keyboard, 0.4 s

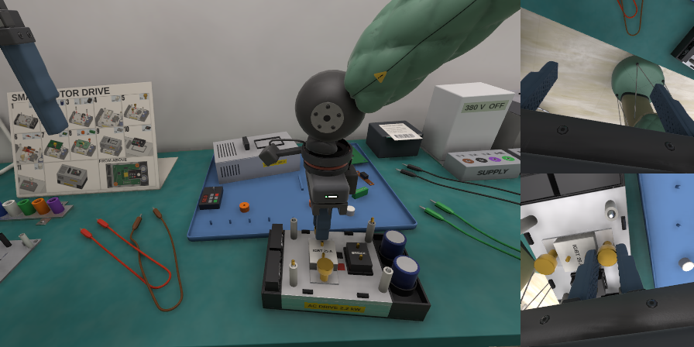R 82 315 325, 0 100 0, 6 0 100, 22. L -255 68 216, 0 100 0, 99 0 16, 110. Camera 1251, -4 53 85, 100 7 0

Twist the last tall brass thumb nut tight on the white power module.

R> z15 L> d1
